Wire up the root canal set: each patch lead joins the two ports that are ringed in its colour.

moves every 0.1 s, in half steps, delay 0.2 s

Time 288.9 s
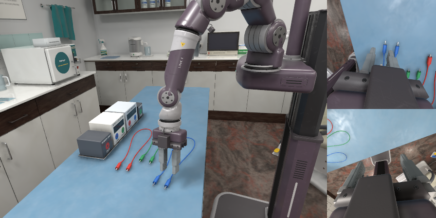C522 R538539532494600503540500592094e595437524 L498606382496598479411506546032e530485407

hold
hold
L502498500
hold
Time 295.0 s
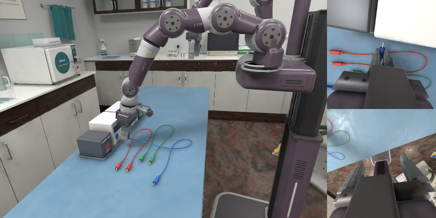C522 R539539532494600503540500592094e595436524 L454610443480598506528500596011e508497437

L502498498
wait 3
L500500512
L497500522498498498500
L491500521
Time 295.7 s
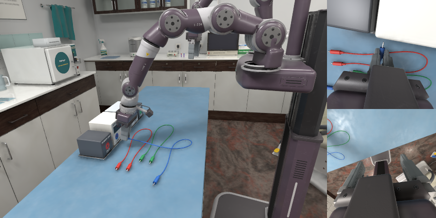C522 R539539532494600503540500592094e595436524 L454610443480598506528500596011e508497437

L486498514500500498500
L481498507
L481498505
L481496505
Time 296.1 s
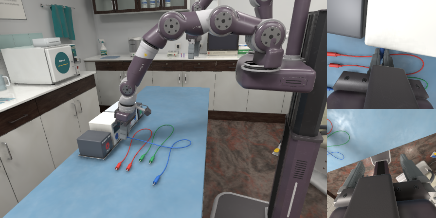C522 R539539532494600503540500592094e595436524 L452610447481598505528500596011e508499440

L477496507
L475496507
L473496508
hold
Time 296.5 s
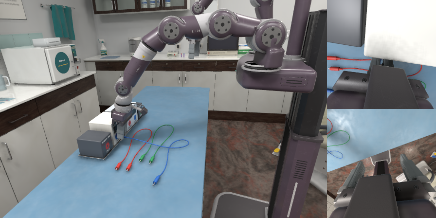C522 R539538532494600503540500592094e595436524 L449610448483598505528499596011e507504440

L479498505
L481496505501500506500
hold
L483496504
L488496502
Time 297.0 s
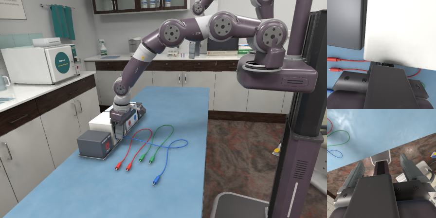C522 R539538532494600503540500592094e595436524 L448610448484599505528500596011e507505440

L496496501
L500496500
L502496500
L502496500
